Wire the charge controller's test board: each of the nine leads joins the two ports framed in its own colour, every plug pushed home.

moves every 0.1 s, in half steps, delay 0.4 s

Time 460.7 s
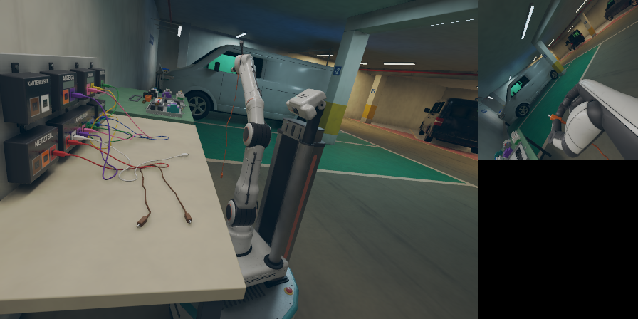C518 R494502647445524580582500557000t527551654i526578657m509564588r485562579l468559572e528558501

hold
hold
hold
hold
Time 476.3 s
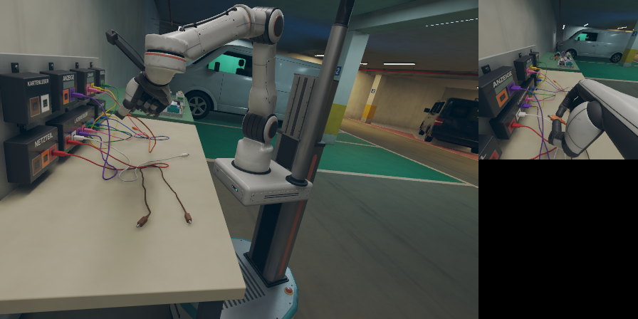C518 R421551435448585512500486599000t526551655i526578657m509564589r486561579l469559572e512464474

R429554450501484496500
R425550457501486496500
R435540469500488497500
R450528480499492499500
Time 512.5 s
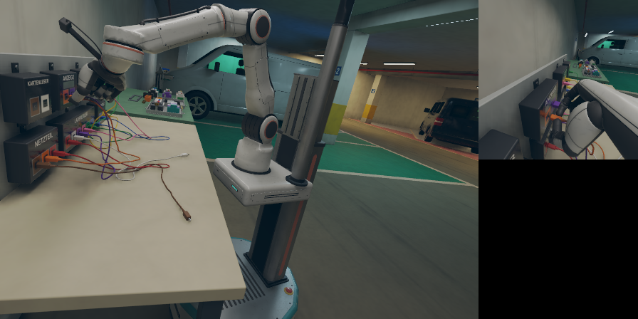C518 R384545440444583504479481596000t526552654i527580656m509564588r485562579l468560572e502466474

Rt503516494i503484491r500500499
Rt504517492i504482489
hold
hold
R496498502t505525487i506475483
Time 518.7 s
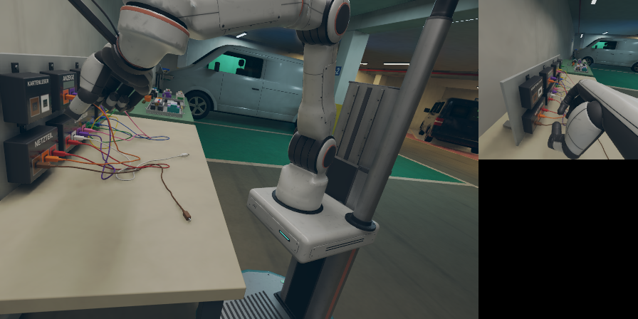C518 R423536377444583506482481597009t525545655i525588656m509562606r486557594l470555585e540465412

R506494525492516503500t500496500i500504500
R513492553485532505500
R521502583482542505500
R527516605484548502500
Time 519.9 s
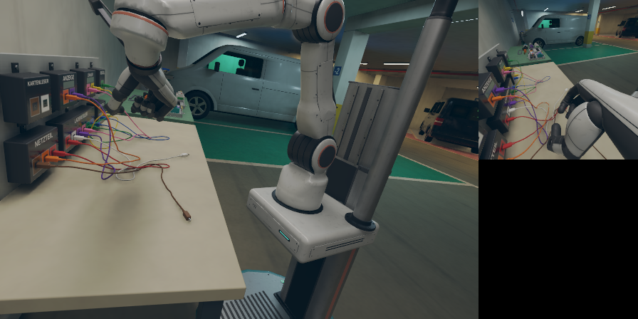C518 R434543418451583526549501587015t524541655i525592656m509562606r486557594l470555585e538464421

R523540612499560499500
R522542611499560499500
R523544610499562499500
R522544608500562500500
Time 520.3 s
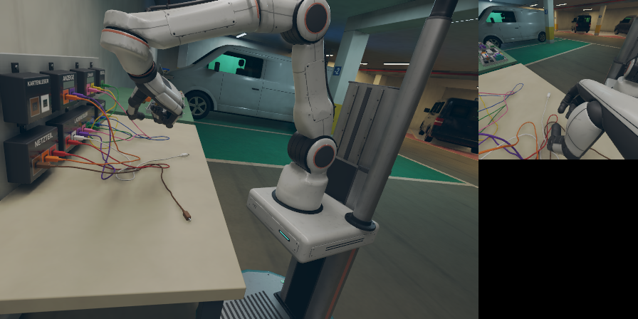C518 R440552443467585541581503558015t524541655i525592656m509562606r486557594l470555585e530466425

R520548604501560499500
R519550600501560499500
R517558593500560500500
R517562584500556500500
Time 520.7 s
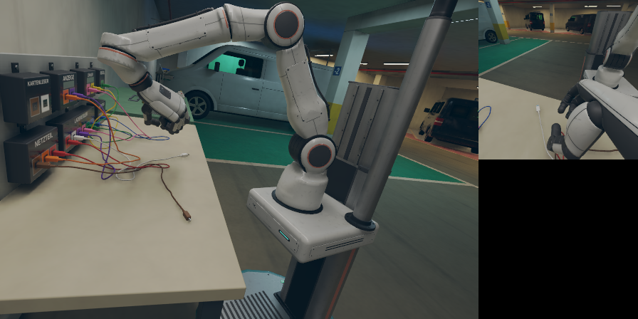C518 R446560465487586550598503521015t524541655i525592656m509562606r486557594l470555585e520470430

R512554558501542499500
R507542531501526499500
R503524508501512499500
R503510503500504500500
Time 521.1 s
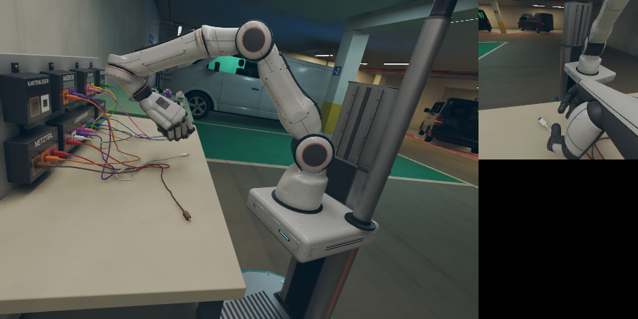C518 R451574488515585550595501469015t524541655i525592656m509562606r486557594l470555585e503484447

hold
hold
hold
hold
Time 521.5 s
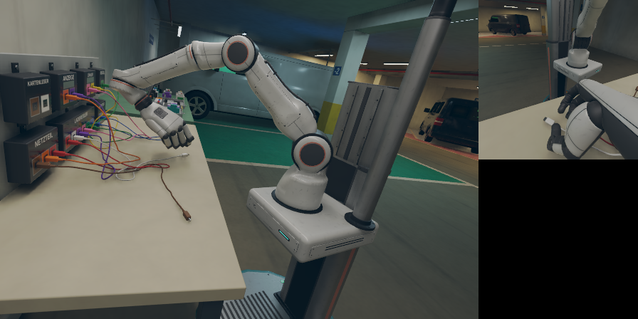C518 R452581493524585547590499456015t525541655i525592656m509562606r486557594l470555585e498490451

hold
hold
hold
R503498497
hold
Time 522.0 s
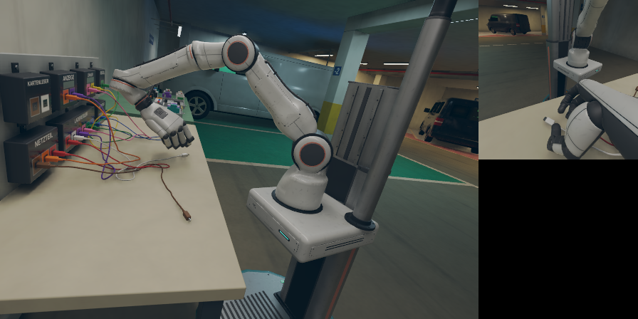C518 R452581492523585547590500456015t525541655i525592656m509562606r486557594l470555585e498490451

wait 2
R509512505500510500500
R516524512500518500500
R519530518500522500500
R519530515500520500500
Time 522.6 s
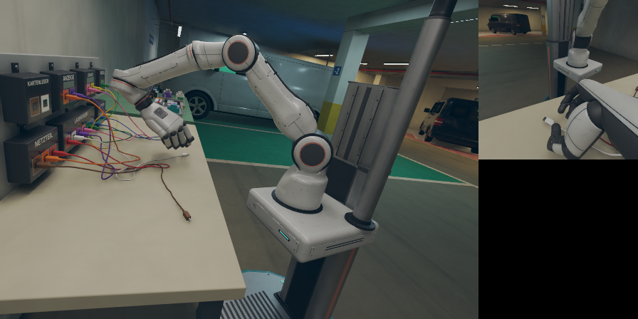C518 R452581492523585547590500456015t525541655i525592656m509562606r486557594l470555585e499489451

R517530511500512500500
R514530508
R510526504500500503500
R506522500
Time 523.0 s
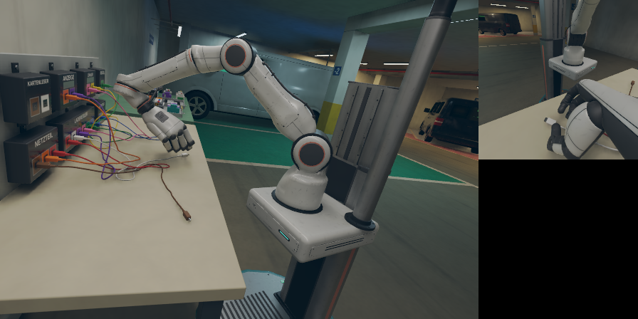C518 R455585494529585545585500447015t525541655i525592656m509562606r486557594l470555585e497492455

R501518499
R501516499
Ri499500501
Rt499507500i499497501
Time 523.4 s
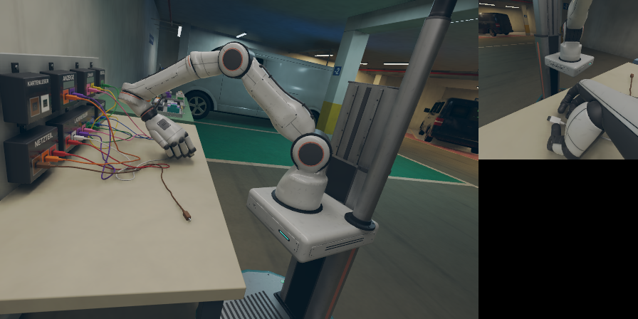C518 R458592496531584543581500442015t525541655i525592656m509562606r486557594l470555585e496494457

Rt499506501
Ri500497502
Ri500497502
R501510501i500497501
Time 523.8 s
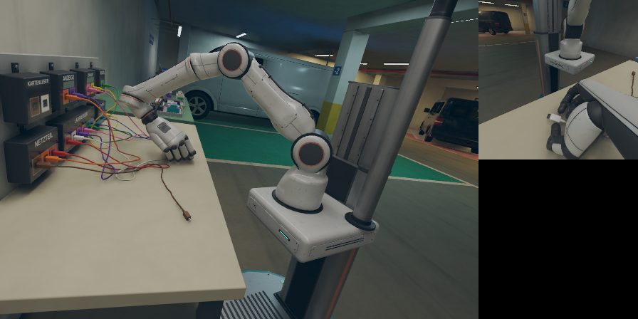C518 R458595496531585543581500442014t526541654i525591655m509562606r486557594l470555585e496495457

Rt498502500i500496501
Rt498503500
Ri500497501
Rt498503500i500497501
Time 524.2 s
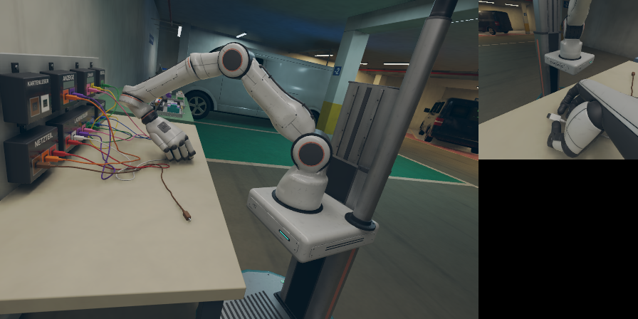C518 R458594496531585543581500442007t526547655i525588656m509562606r486557594l470555585e496495457

Rt499501499i500498500m500500499r500500499
Rt499509496i501492496m500500496r500500496l500501497
Rt500515493i502486493m500499495l501501496
Rt501517492i503485492m500500495r500500496
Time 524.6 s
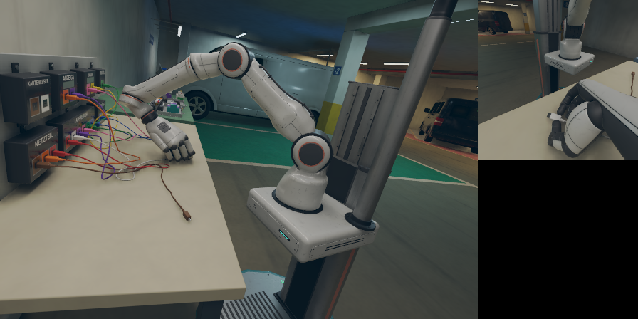C518 R458595496531585543581500442004t526548654i526585656m509562606r486557594l470555585e496495457

Ri503484493m500500495r500500496l501501496
Rm500500496r500500496
Rm500500496r500501496l501501497
Rm500500496r500501496l500501497
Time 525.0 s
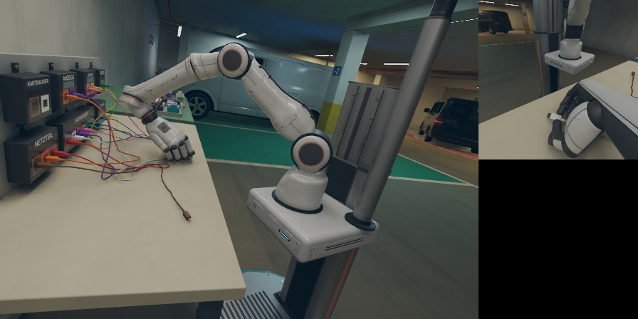C518 R458595496531585543581500442001t526550653i526583654m509562602r486557591l470556582e496495457

R501500501
R503488500m500500496r500501496l500501497
R503474500m500500496r500501496l500501497
R501462499t501513495i501488494m500501496l500501497
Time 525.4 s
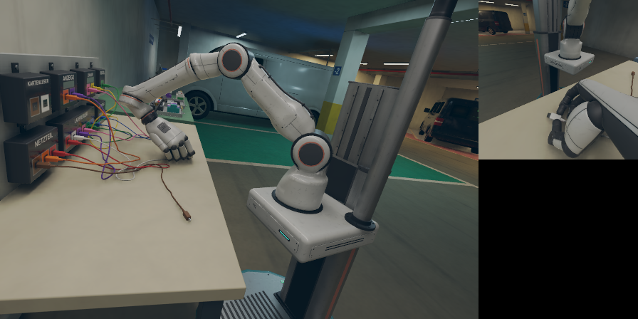C518 R458595496531585543581500442001t527550653i527583655m509562597r486557586l470557578e496495457

R505444491500492503500t500508497i500492496m500501497r499501497l500501497
R515420478500480506500t500506497i500494497m500502498r499502498l500501498
R516408463499470510500t500507497i501493497
R510410454499460513500t501509496i502491496r500502500
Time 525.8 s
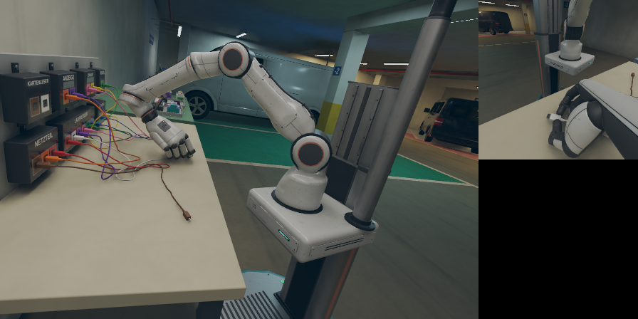C518 R458592496531585543582500442001t526550653i527583655m509562592r486558582l469558574e497494457

R501422449500456511500t501511495i502489494l500500501
R496432446499454510500t502513494i503488493
R490444447499454507500t502515493i503486492
R487452447499454507500t502517492i503484491
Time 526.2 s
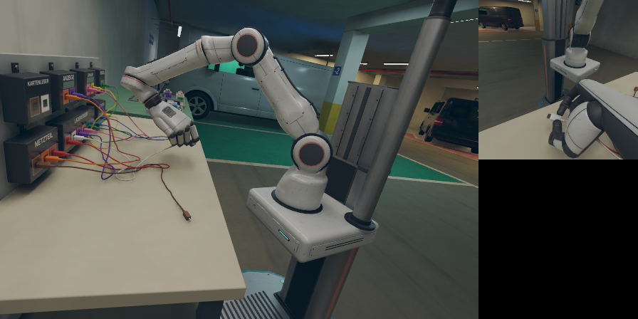C518 R459575491517587547590506458002t525550654i526583656m509564588r486560579l469560571e511477448

R481458444499454507500
R478462444499454507500t502518492i502483491
R476468447500454506500
R473470444500452506500
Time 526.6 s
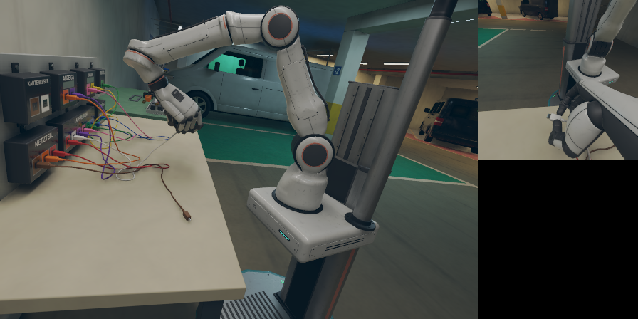C518 R456562481495588548598512487002t525550654i527583656m509564588r486561579l468560572e522469440

R470472444499452504500
R469476443500454503500
R466478440502454504500
R463480440502452504500
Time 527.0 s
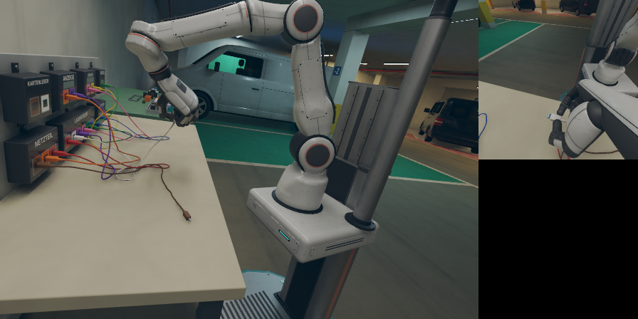C518 R450554468474587542596518523002t525550654i525583656m509564588r486561579l468560572e534464435

R458480439502450504500
R457484438503452503500
R453486436504452501500
R450486436504452501500
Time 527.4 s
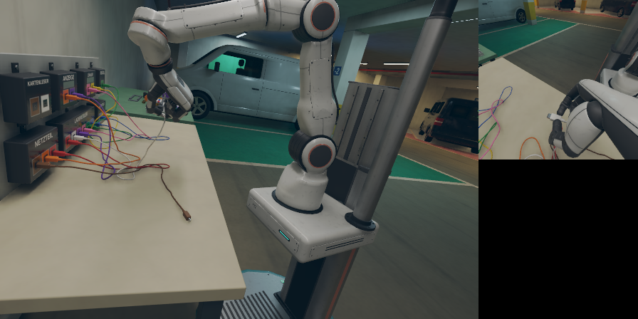C518 R441548453457586528578520559002t525551654i525583656m509564588r486561579l468560572e543461431

R447488434506452503500
R443490432506452503500
R440492433507452501500
R434494433510452501500
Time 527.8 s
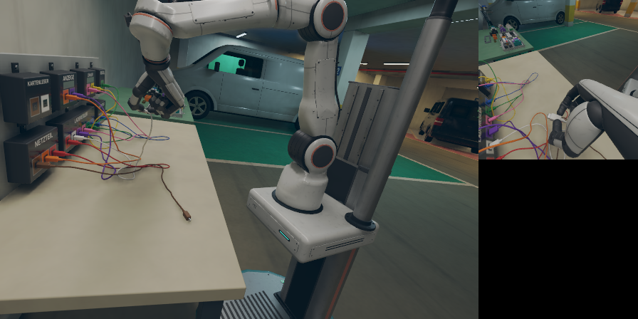C518 R431546440449585515555519582002t525551654i525583656m509564588r486561579l468560572e544461430

R430498434511454502500
R423502439511456502500
R431504451509464503500
R448506470506474503500
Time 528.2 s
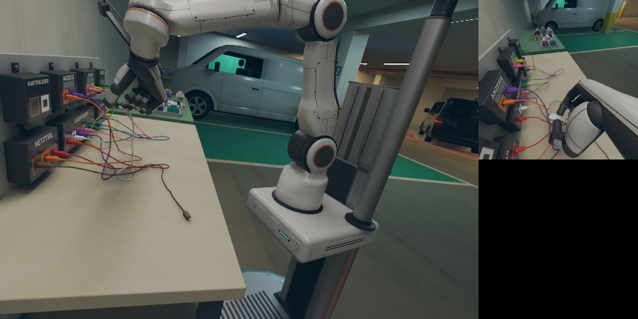C518 R416544422447585499517513598002t525551654i525583656m509564588r486561579l468560572e541462427

R467504485503484503500
R481500496501492501500
R493498502t502516493i503484491l501500500
R500498503500500503500t502511496i503488494m500500499r499501499l501500499
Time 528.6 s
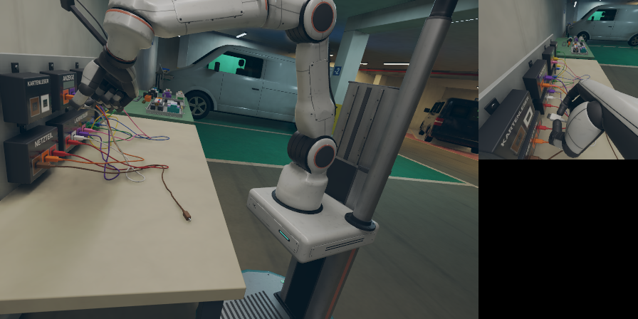C518 R401545409449585490488504599002t525551654i525583656m509564588r486561579l468560572e534465423

Rt501507497i501492496r499501498
Rr500501499
Ri501492496m500500501
Rl501500501
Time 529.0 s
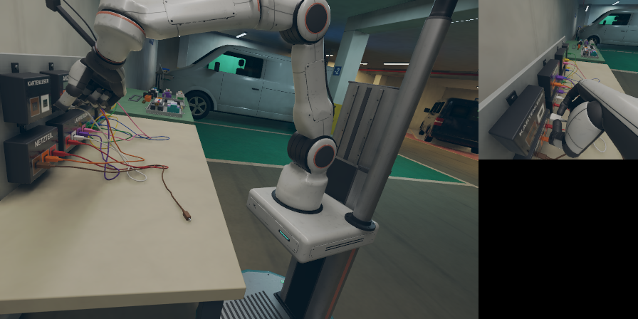C518 R397545408449585488482503598002t525551654i525583656m509564588r486561579l468560572e532466423

hold
hold
hold
hold
R502500504
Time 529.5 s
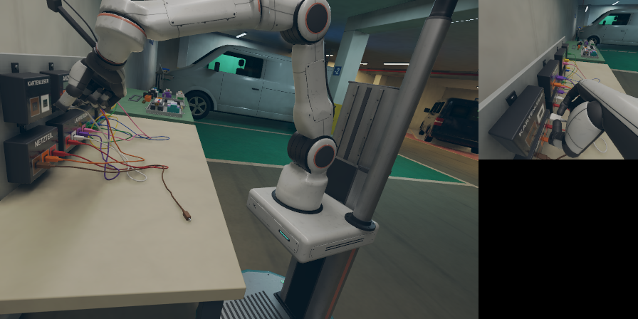C518 R397545408448585488482503598002t525550654i526583656m509564589r486562579l469560572e533465423

hold
R501498501
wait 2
R496498502500498500500
R492496500
R487496499501498501500
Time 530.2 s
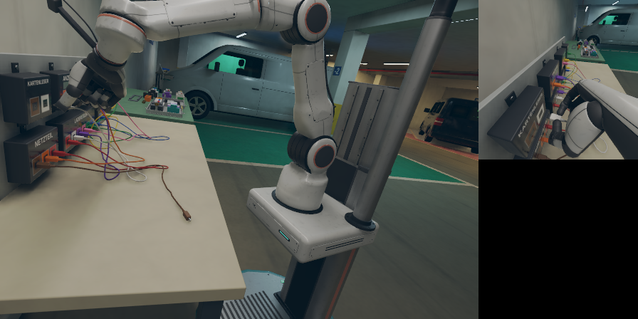C518 R397545408448585488482503598002t525550654i526583656m509564589r486562579l469560572e532466423

R487496499501496501500
R490498499
R492498500
R492498500
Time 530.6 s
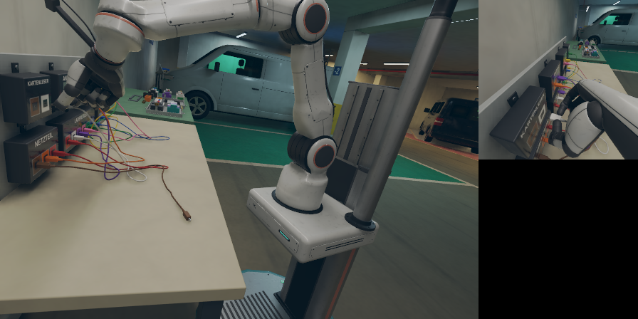C518 R395545408448585488481502598002t525550654i526583656m509564589r486562579l469560572e531466422

R493496499
R493498499
R493498499t502508497i502491495r499499500
Rt502510496i502489494
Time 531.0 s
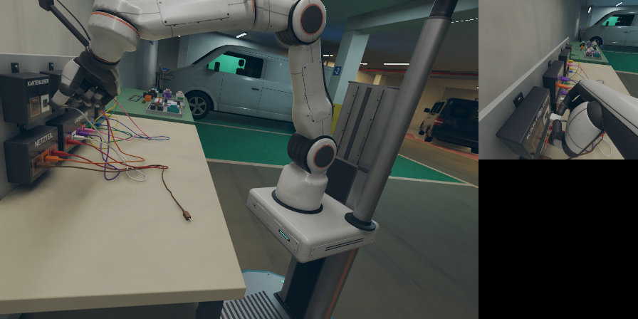C518 R392545408449585488480502598002t525550654i526583656m509564589r486562579l469560572e529467422

Rt503512496i503487494
Rt503513495i503485493
Rt503515493i503484491
Rt503517493i503482490
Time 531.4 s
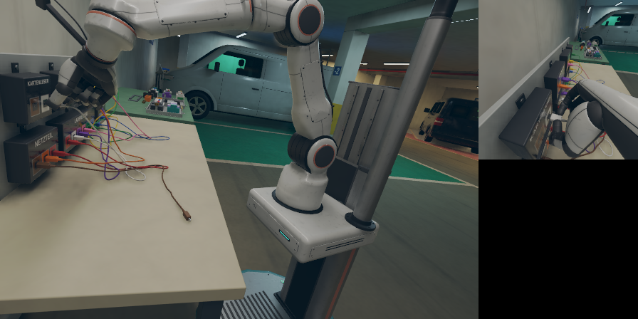C518 R392545408448585488480502598002t525550654i526583656m509564589r485561579l469560572e528467421

hold
hold
Rt503517492
hold
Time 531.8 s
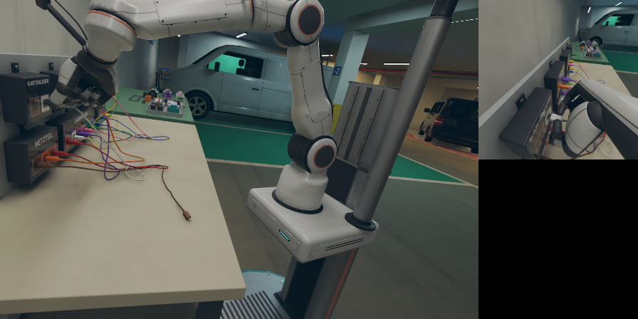C518 R392545407448585488480502598002t525551654i526583656m509564589r485561579l469560572e528467421

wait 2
R494500497t505525487i504474484m500500501l500499501
R491500497501498501500t505529484i505471481
R490500496t506530483i506470480
R490502496501500499500l501500500
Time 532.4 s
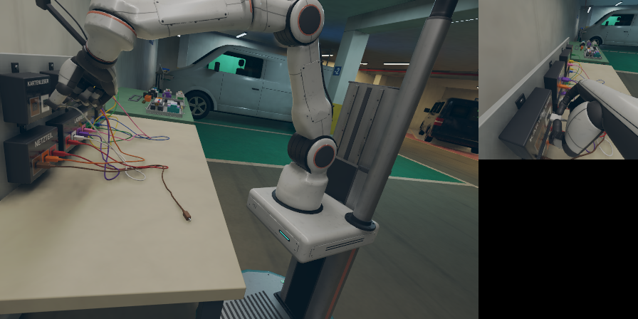C518 R392545408448585488480502598001t525551654i527584656m509564589r485561579l469560572e528467422

Ri507470480m500500499
R491500497500500500500
hold
hold
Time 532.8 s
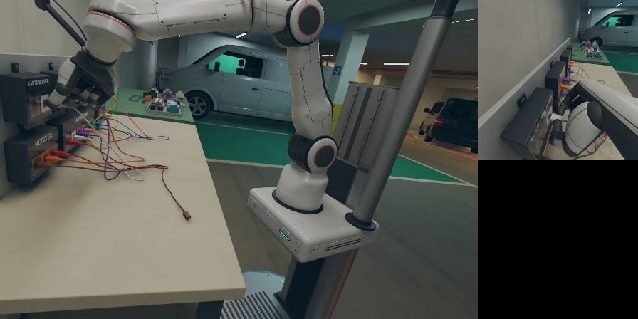C518 R391545407448585488480501598001t526551655i526583656m509564590r485561579l468559572e528468421

hold
hold
R497496500500494500500
R497496500500490500500
R493496499
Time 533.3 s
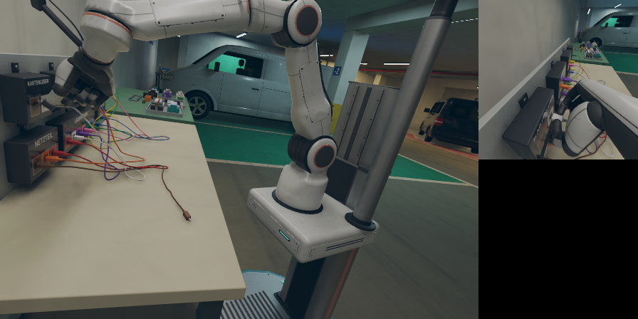C518 R390546407448585489480501598001t526551654i526583656m509564589r485561579l468559572e527468421

R489498495500500500500
R483498492500504500500
R478498491500504500500t503531482i506471482
hold
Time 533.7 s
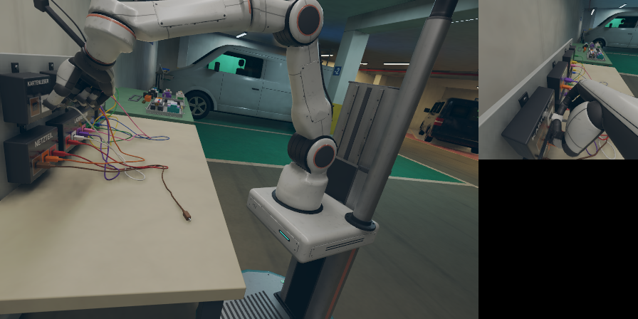C518 R390546407448585487476500597001t526551654i526583656m509564589r485561579l468559572e528468422

hold
hold
hold
hold
